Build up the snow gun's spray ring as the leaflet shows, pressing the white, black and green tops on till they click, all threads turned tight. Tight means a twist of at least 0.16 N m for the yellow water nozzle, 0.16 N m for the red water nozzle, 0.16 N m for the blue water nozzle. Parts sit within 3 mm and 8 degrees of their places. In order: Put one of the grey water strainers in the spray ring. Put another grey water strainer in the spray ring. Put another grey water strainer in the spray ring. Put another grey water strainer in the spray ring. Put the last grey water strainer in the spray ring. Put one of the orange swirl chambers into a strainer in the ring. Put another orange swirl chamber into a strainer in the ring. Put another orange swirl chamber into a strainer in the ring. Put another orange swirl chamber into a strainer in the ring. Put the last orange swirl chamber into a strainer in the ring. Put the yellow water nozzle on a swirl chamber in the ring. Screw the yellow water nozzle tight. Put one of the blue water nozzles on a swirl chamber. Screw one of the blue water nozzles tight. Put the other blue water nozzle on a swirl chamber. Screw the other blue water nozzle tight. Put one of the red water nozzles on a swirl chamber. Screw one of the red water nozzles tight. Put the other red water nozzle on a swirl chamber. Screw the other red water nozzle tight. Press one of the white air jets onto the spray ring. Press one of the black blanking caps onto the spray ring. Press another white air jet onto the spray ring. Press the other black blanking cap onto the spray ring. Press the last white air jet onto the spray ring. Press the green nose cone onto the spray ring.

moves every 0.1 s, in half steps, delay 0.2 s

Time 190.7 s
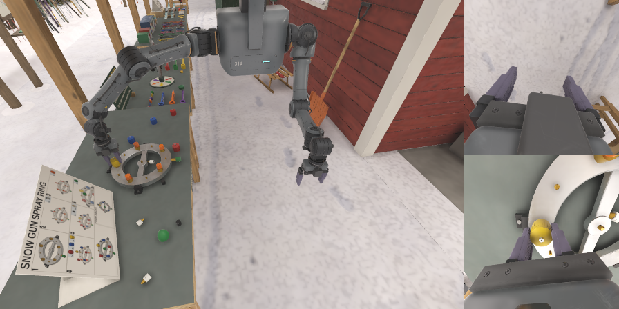C543 R346694448500600500594500535038e403577468 L584698411500600500400500493094e585656501

hold
hold
hold
hold
hold
R498500501500492500500
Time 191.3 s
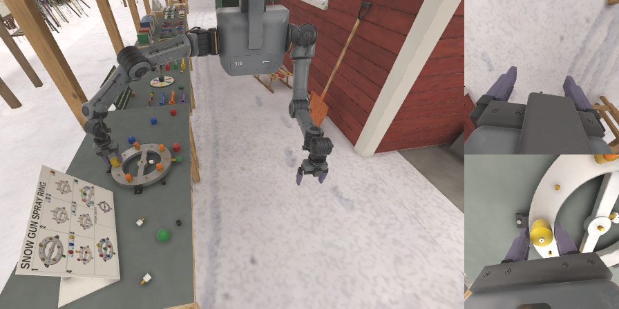C543 R346694448500600500594500535049e403577468 L584698411500600500400500493094e585656501

R498500501500450500500e513526486
R500500500500406500500
R502500499500388500500
R500498500500384500500
R500500500500382500500
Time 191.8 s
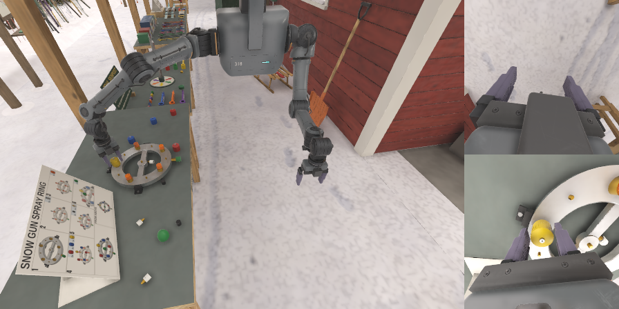C543 R345694448500600500558500581049e407584464 L584698411500600500400500493094e585656501

R500500500499382498500
R500500500499384498500
R500500500500384500500
R500502500500384500500
R500502500500384500500
